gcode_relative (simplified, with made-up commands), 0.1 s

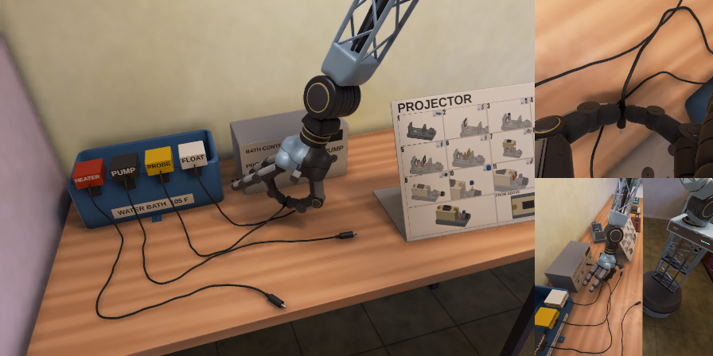R 731 -112 66, 34 14 -93, 93 10 35, 4, tips 0 -17 158, 30 116 165, 0 11 160, -30 110 169. Camera 403 504 617, 42 -71 -56, -88 -47 -7

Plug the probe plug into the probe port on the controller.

G91 G1 X9.3 Y-1.6 Z0.3 A-0.3 B-3.1 C3.8 S0.0
M100 (thumb) 0.0 1.1 0.2
M100 (middle) 0.0 -1.0 -0.4
M100 (ring) 0.0 -1.2 0.5
